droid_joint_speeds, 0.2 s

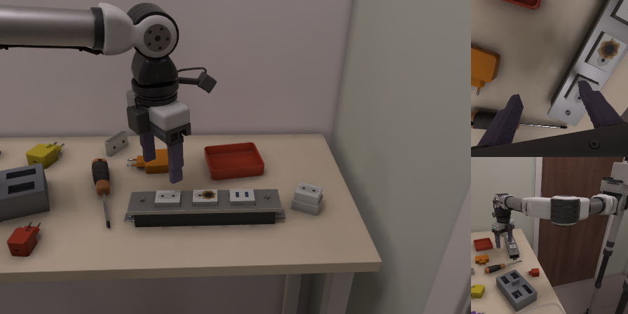R joints -51 94 97 100 88 82 -17, 759 13 77, 1 1 -100, -53 -85 -1, 71. Torso joints 552. Base. Camera 208 -280 474, 81 24 -53, 30 -95 2

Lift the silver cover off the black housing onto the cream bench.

[0.29, 0.00, -0.02, 0.10, 0.00, 0.03, 1.03, 0.36, 0.000, 0.000, 0.000, 0.00]
